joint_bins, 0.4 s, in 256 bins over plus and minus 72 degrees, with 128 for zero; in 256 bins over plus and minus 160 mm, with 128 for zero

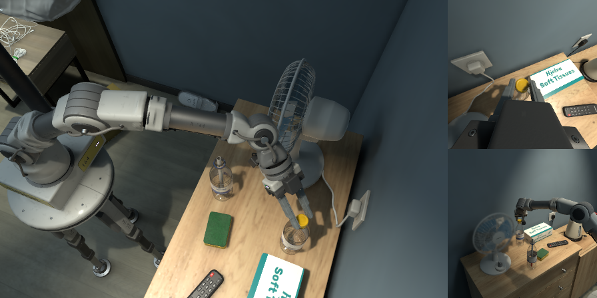R joints -6 47 13 59 -47 52 65, 759 63 226, 56 -31 -77, -49 -87 0, 30. Torso joints 377. Camera 721 -240 1032, -22 44 -87, 93 37 -4

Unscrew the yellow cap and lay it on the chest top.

148 122 146 145 134 104 88 67 128
